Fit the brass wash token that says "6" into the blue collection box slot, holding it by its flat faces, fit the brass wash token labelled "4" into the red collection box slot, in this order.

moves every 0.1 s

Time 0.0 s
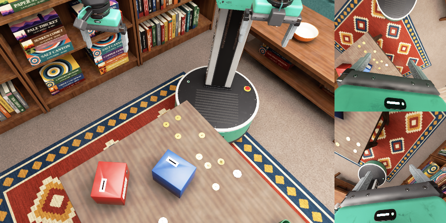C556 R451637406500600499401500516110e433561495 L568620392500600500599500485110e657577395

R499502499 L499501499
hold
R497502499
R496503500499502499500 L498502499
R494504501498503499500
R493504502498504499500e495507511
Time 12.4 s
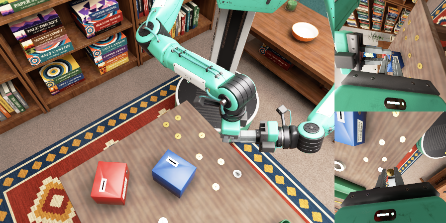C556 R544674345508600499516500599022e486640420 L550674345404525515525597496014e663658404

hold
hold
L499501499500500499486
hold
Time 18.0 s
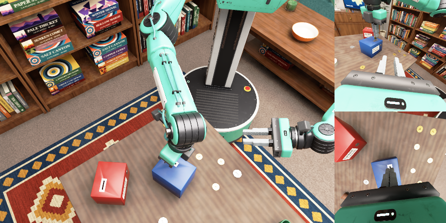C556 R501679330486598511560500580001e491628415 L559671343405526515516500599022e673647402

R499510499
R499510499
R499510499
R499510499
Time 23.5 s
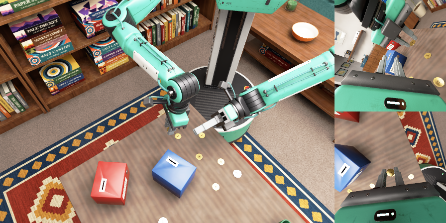C556 R500687358483598495468500595023e455640439 L522675350413518454498592540022e642611389

R509476461500483500500 L488501496484496498500e494509501
R510475460500483500500 L486499492484496498500e492515501
R509479463500485500500 L487502491485495498500e495518502
R507481468499488500500 L487500490484495499500e493520502
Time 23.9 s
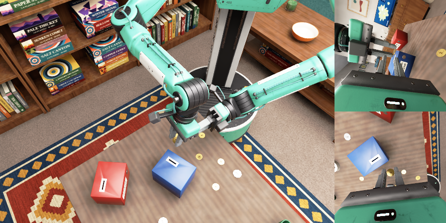C556 R505676342485599491446500584023e466632428 L517674346417509445499598518022e637617390

R504487477499491500500 L488500491485496499500e490514502
R502495488 L490501492488497499500
L492499494491498499500
R499503499500500500500 L496501497495499499500
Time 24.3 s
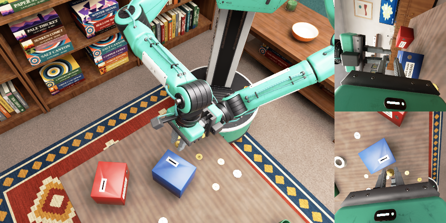C556 R506673338486598489441500581023e470629425 L513674343419500441500600500022e631622391

hold
hold
hold
hold
L498503494500500500496
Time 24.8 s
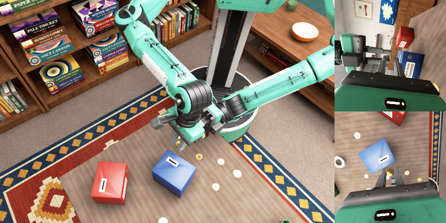C556 R506673338486598490441500581023e470629424 L514674343419500441500600500022e631622391

L496503489500500500492
L492503488
L489503491
L492502494
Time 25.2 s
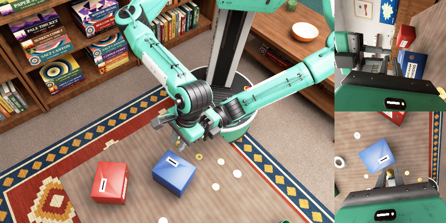C556 R506673338486598490441500581023e470629425 L511674339419500441500600500014e628624392

hold
hold
L499502499500500500486
hold
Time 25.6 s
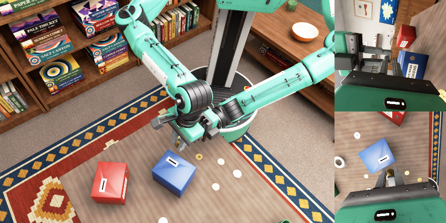C556 R506673338486598490441500581023e470629425 L510674339419500441500600500004e628624392

hold
hold
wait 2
R499501499500500500511
hold
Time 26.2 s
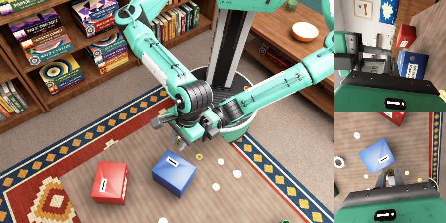C556 R506673338486598490441500581024e470629424 L510674339419500441500600500001e628624392

R499502499
hold
R499501499 L499502499510500507500e506502499
R499499499 L499502499527500519500
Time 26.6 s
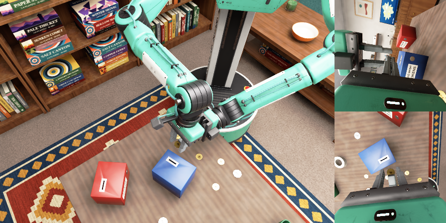C556 R506673337486598490441500581034e470629424 L510674339419500441496600506001e628625392

R499498499 L499502499538500527500e519524502
L499502499542500530500
R499501499500500500497 L499501499541500530500e518529506
L499502499541500530500
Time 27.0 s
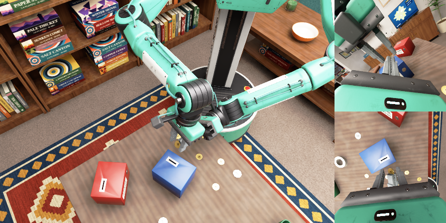C556 R506672337486598490441500581031e470628424 L510674339419500441457569559001e634637394

R498502499500500500491 L499502499542500530500e515531510
L499503499542501530500
L499502499532500524500e510525510
L500503499516500512500
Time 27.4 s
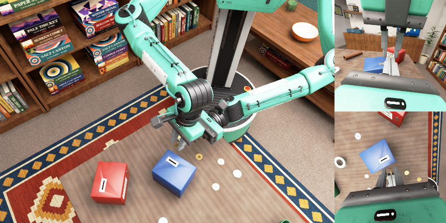C556 R506672337485598489441500581022e470628424 L510674339419500441441510580001e637650399

hold
hold
R499502500500500499478
hold
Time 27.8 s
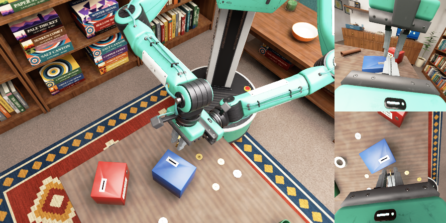C556 R506672338486598489441500581009e470628425 L510674339419500441441500581001e638651399

R499503499
hold
R499502499 L499501499500500500521
hold
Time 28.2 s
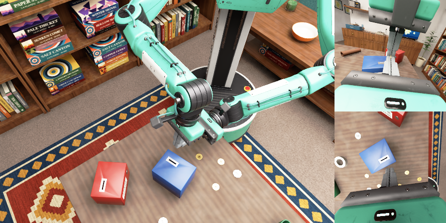C556 R506672337486598489441500581001e470628425 L510674339419500441441500581009e638651399

hold
hold
R495502497500498501500 L501503501
R487501493499494501500 L507503505
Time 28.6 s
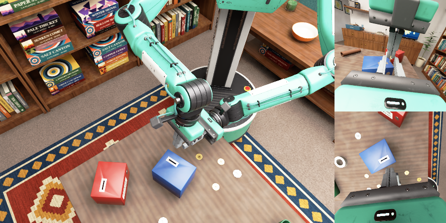C556 R505672337486598489440500580001e470628425 L511674339419500441441500581022e638651399

R477500488497490502500 L509502507
R468499484495487503500 L508502505
R462499481494485503500 L507502505
R460500480494484503500 L509502507
